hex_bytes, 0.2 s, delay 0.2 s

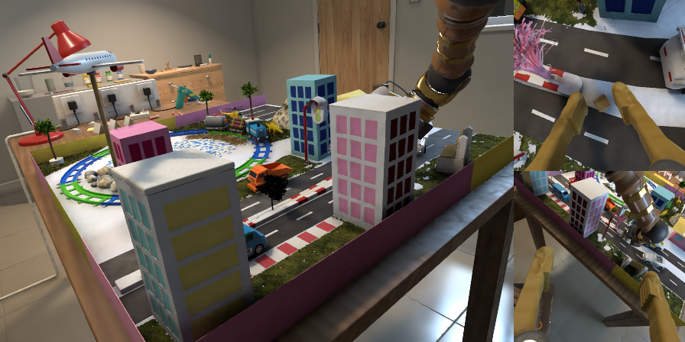R 493 20 443, -79 52 31, 35 -4 94, 100. L 227 274 714, -57 79 23, 36 -1 93, 32. Camera 1077, -4 37 93, 99 11 0

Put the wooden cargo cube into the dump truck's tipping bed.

8008008008008008000007F980880A8127FD7FBFFF
